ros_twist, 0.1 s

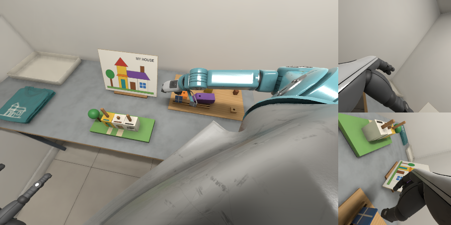R 439 -326 129, 31 -34 -89, 75 66 1, 35, tips 15 12 124, 15 81 125, 7 44 74. L 366 231 277, 68 -73 -1, -71 -66 -25, 96, tips 15 12 123, 21 -106 124, 4 -106 125. Base. Head -38 58. Camera 99 -43 642, 42 -33 -85, -62 -79 0

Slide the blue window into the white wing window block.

right_twist: {linear: {x: -0.045, y: -0.098, z: -0.063}, angular: {x: -0.02, y: 0.00, z: 0.02}}
right_gripper: {position: 0.035}
right_thumb: {thumb_x: 0.000, thumb_y: 0.000, thumb_z: 0.000}
right_index: {index_x: 0.000, index_y: 0.000, index_z: 0.000}
right_middle: {middle_x: 0.000, middle_y: 0.000, middle_z: 0.000}
left_twist: {linear: {x: 0.000, y: 0.000, z: 0.000}, angular: {x: 0.00, y: 0.00, z: 0.00}}
left_gripper: {position: 0.096}
left_thumb: {thumb_x: 0.000, thumb_y: 0.000, thumb_z: 0.000}
left_index: {index_x: 0.000, index_y: 0.000, index_z: 0.000}
left_middle: {middle_x: 0.000, middle_y: 0.000, middle_z: 0.000}
cmd_vel: {linear: {x: 0.000, y: 0.000}, angular: {z: 0.00}}
head: {pan: 0.00, tilt: 0.00}
